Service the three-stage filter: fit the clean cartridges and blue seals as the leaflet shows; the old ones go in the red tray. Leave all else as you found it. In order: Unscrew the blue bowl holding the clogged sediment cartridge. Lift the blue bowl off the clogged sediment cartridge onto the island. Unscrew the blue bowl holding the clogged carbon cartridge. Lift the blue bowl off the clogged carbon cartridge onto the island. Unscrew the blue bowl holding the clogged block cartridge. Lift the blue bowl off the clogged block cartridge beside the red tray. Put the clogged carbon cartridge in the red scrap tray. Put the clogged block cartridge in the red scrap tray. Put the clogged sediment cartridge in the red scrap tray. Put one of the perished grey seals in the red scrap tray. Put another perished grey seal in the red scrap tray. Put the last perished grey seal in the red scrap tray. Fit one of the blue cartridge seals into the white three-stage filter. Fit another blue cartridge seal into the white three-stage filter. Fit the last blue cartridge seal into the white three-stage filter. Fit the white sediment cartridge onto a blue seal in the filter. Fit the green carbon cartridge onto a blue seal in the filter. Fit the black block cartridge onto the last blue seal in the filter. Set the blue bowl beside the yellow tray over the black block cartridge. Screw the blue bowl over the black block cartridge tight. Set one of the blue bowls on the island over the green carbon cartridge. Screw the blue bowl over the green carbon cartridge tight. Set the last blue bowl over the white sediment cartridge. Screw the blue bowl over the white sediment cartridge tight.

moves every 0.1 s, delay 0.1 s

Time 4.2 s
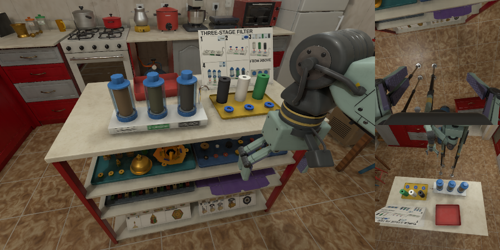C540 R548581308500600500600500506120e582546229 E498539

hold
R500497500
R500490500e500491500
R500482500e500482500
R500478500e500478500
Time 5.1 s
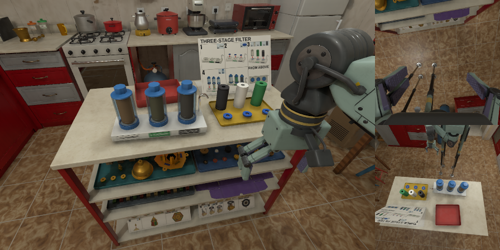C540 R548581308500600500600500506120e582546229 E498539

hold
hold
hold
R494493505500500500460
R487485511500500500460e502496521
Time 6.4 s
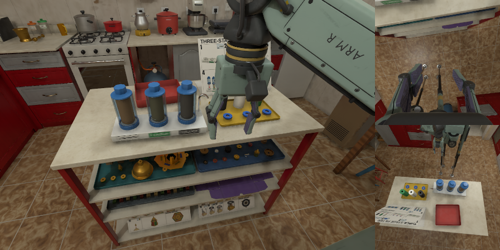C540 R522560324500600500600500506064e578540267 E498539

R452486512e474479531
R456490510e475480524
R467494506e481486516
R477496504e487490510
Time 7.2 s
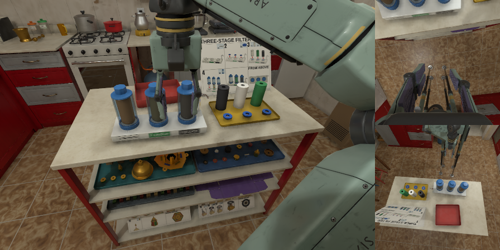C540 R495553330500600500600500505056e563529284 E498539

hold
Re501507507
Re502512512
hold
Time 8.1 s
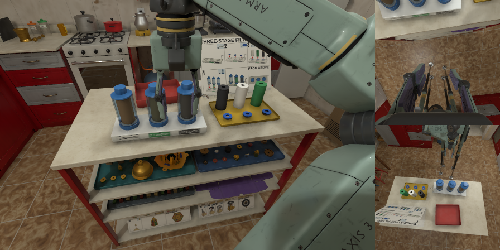C539 R495552330500600500600500506056e564532287 E498539

B533495494
B543493493
B552492492
B559491490
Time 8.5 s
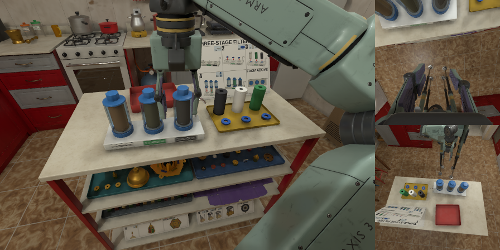C539 R495552330500600500600500506056e564532287 E498539

B563491489
B565490489
B564490489
B562490490
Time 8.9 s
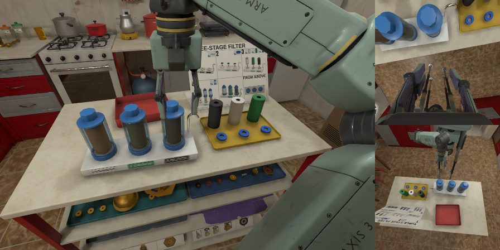C540 R495553330500600500600500506056e564532287 E498539

B556491491
B551492491
B540494493
B530496495
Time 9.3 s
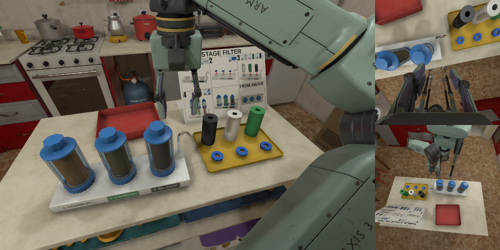C540 R495553330500600500600500506056e564532287 E498539

B519498497
hold
hold
hold
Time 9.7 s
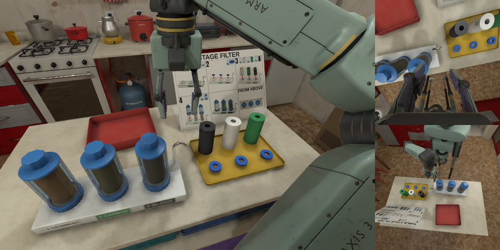C540 R495553330500600500600500506056e564532287 E498539

hold
hold
hold
hold
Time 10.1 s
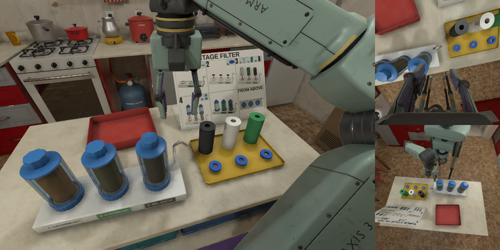C540 R495553330500600500600500506056e564532287 E498539

E503502
E519511
E542525
E560536
E557534
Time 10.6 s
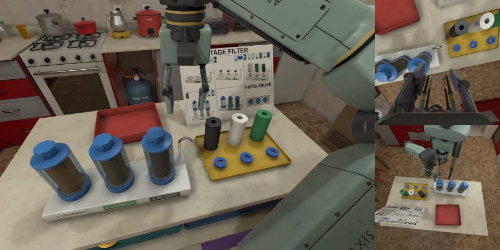C542 R502552330500600500600500499056e568531283 E501541

hold
hold
hold
hold
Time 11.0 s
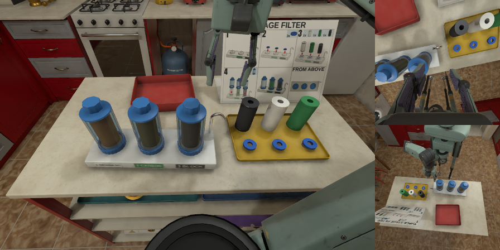C548 R522549330500600500598500480056e577529271 E512548

hold
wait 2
R491500500500504500500
R481500500500508500500
R469500500500512500500
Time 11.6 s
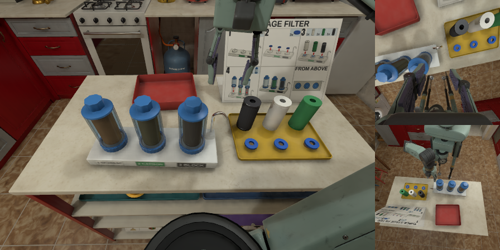C549 R521549329500600500597500477056e577528271 E513548

R461499500500515500500e484487516
R456499500500518500500e484494528
R454500500500519500500e483500535
R453500500500519501500e480501537
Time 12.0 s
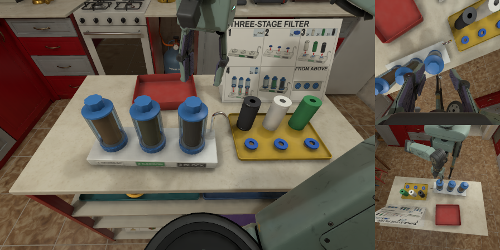C549 R506549329501600500590499457056e570523277 E513548

R452500500500519501500e477502538
R453499500500519501500e474501537
R453500500500519501500e471502536
R453500500500520501500e468502535
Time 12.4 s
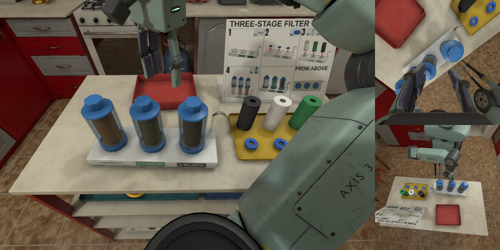C549 R488549329501600500577499436056e560523293 E513548

R454500500500519500500e467502532
R454500500501519500500e464502530
R453500500501519501500e462502527
R455502500500518501500e464502523
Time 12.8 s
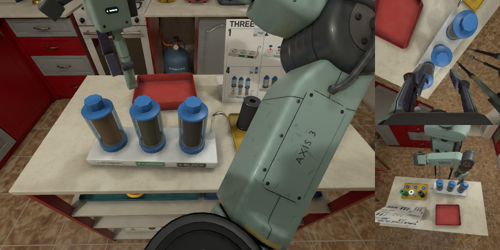C549 R465548329501600500553499415056e544523307 E513548

R458505500500517501500e465502519
R466509501501514501500e473504514
R476512500501510501500e482508512
R489512500500505501500e492511512
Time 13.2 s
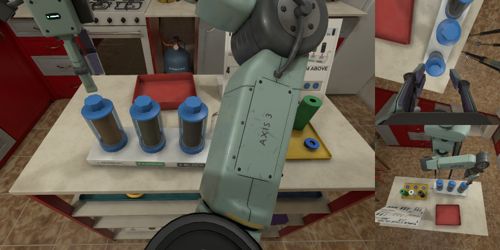C549 R447550328501600500530500405056e530524315 E513548

R496511500e498512510
Re500508505
R500502500
R500500500500500500500
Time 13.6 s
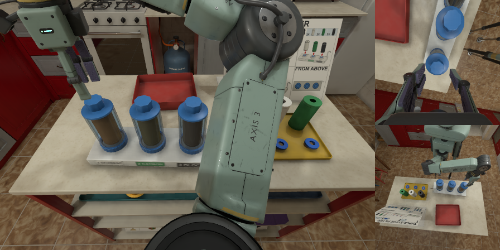C549 R444555328500600500526500403056e527528319 E513548

hold
hold
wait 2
R500500500500511500500
R500501500500520500500e501498499
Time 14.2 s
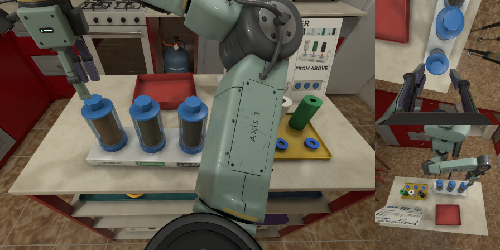C549 R444555328500600500524500403056e527528319 E513548

R499508500500515500500e500509507
R498517500500505500500e501514509
R499521500e503512506
R500520500e504509504
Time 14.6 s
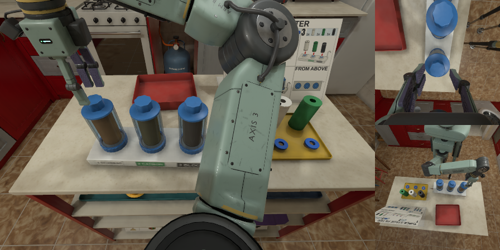C549 R444560328500600500507500400056e528530320 E513548

R500517500e504508504
R500513501
R500507501
hold
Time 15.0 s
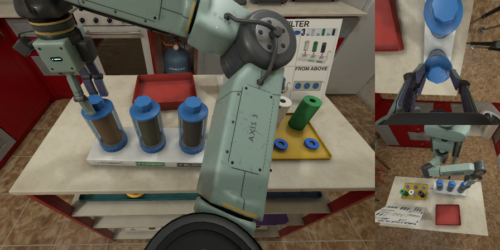C549 R444566329500600500507500400056e529534322 E513548

hold
hold
R500500500500500500474
hold
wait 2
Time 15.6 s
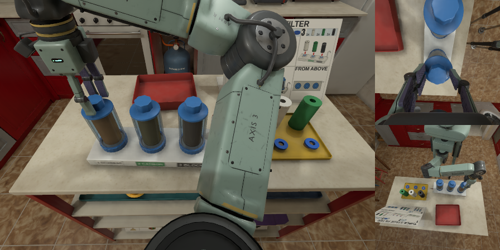C549 R444567329500600500507500400054e529534322 E513548

hold
hold
hold
hold
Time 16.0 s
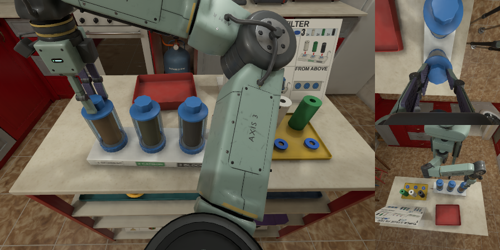C549 R444567329500600500507500400041e529534322 E513548

R500500500500497500500
R500500500500492500500
R500500500500484500500
R500500500500477500500
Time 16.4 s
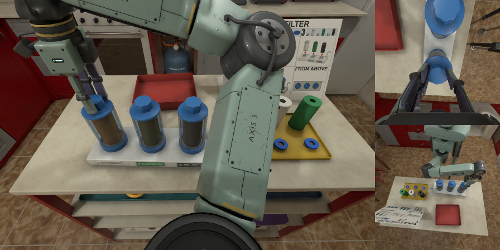C549 R444567329500600500509500400040e529535323 E513548

R500500500500470500500
R500500500500464500500
R500500500500458500500e497508505
R500500500500452500500e500500500
